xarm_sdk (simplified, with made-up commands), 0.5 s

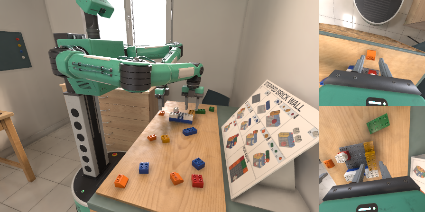R 628 -3 81, 1 0 -100, 100 -5 1, 44. L 448 18 61, 1 0 -100, -3 100 0, 44. Base. Camera 690 -795 406, -28 89 -37, 96 30 -1
right.set_servo_cartesian([628.1, -2.7, 80.8, 179.6, -0.1, 87.3])
right.set_gripper_position(336)
left.set_servo_cartesian([448.1, 17.9, 61.2, 179.9, 0.3, -178.4])
left.set_gripper_position(341)
base.move(0.0, 0.0, 0.0)

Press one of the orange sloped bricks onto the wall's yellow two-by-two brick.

right.set_servo_cartesian([646.9, -107.3, 104.6, 179.9, -0.2, 76.0])
left.set_servo_cartesian([448.2, 14.9, 60.4, 180.0, 0.4, -178.4])
base.move(-0.1, -0.1, 0.0)
